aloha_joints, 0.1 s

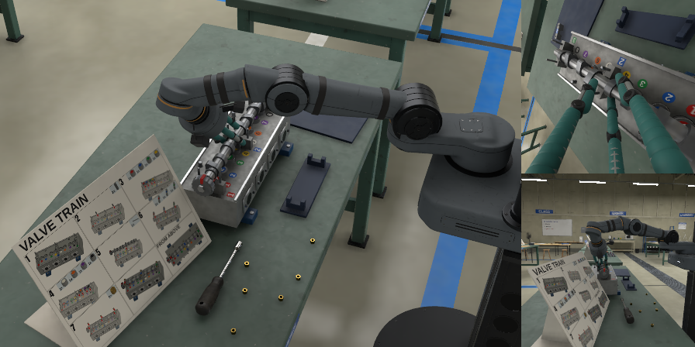R joints -15 -7 71 32 -77 128 -89, 643 47 152, -17 -62 -77, -92 38 -10, 40. Torso joints 756. Base. Camera 58 1404 1320, 27 -70 -66, -93 -36 1
[-0.255, -0.122, 1.234, 0.557, -1.350, 2.235, -1.559, 0.31, 0.756, 0.000, 0.000, 0.000]

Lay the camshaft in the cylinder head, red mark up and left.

[-0.233, -0.149, 1.210, 0.598, -1.336, 2.211, -1.530, 0.22, 0.756, 0.000, 0.000, 0.000]
